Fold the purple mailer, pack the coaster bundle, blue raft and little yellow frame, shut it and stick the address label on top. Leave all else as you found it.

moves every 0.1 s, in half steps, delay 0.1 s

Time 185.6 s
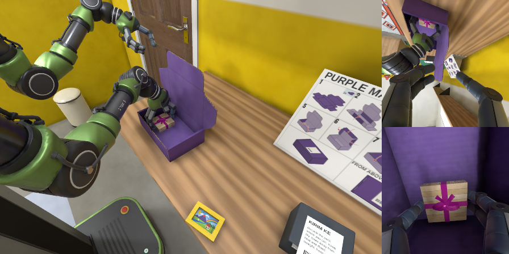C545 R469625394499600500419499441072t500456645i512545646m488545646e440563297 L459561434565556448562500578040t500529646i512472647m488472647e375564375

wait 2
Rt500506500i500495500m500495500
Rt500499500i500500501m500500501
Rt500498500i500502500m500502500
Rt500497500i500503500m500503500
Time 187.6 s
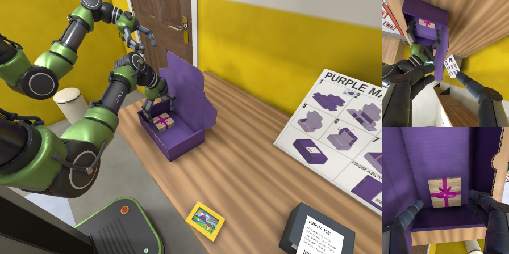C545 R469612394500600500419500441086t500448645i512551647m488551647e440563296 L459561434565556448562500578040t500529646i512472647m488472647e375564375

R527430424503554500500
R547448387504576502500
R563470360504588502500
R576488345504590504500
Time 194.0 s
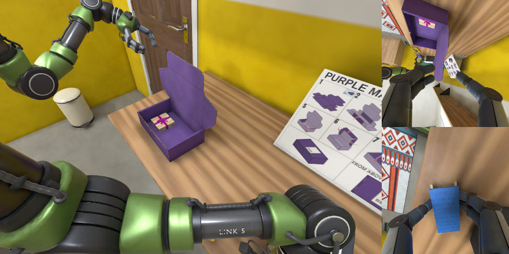C545 R544625264499600500541500591039t500472645i512528647m488529646e463562274 L459561433565556448562500578040t500529646i512472647m488472647e375564375

R415456562503432503500
R403460587503414503500
R402464609503402503500
R409464628503396500500
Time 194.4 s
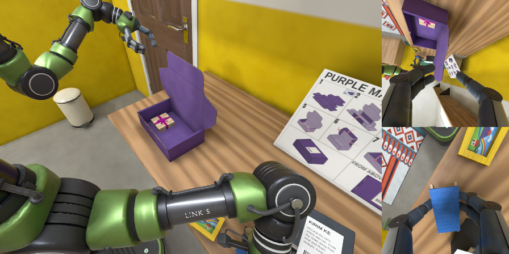C545 R533618272498600501511500599039t500472645i512528647m488529646e448565274 L459561433565556448562500578040t500529646i512472647m488472647e375564375

R417464639503394500500
R424462647504394499500
R428462651506394500500
R431462654507394499500
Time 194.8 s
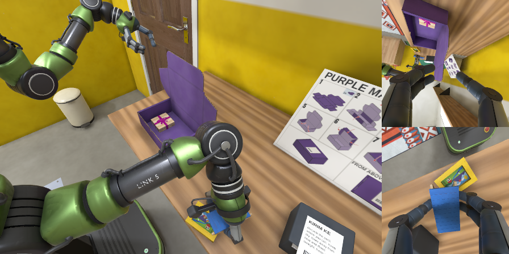C545 R519612294498600500454499589039t500472645i512528647m488529646e433566270 L459561434565556448562500578040t500529646i512472647m488472647e375564375

R431464654507396499500
R432466655507396499500
R434470654506396497500
R434474654504398499500
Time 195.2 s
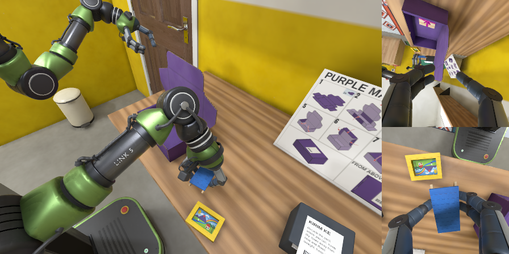C545 R508606319498600501413498549039t500472645i512528647m488529646e431566266 L459561434565556448562500578040t500529646i512472647m488472647e375564375

R434478654504400499500
R434484654503400500500
R435490655501400499500
R435494653501404499500
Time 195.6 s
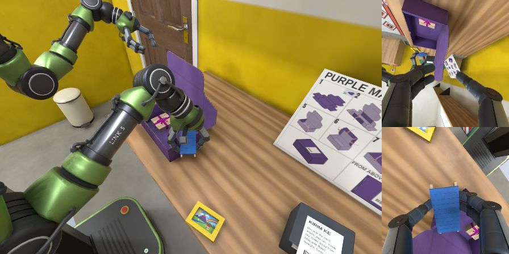C545 R498602344499600500400499494039t500472645i512528647m488529646e435566269 L459561434565556448562500578040t500529646i512472647m488472647e375564375

R444498630501418499500
R456498599501436499500
R472500560503460500500
hold
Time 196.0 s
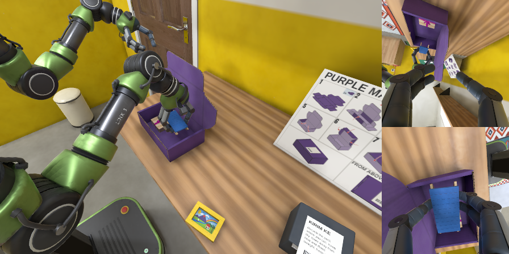C545 R489601365500600499414499448039t500472645i512528647m488529646e439566278 L459561434565556448562500578040t500529646i512472647m488472647e375564375

R494502508
hold
hold
hold
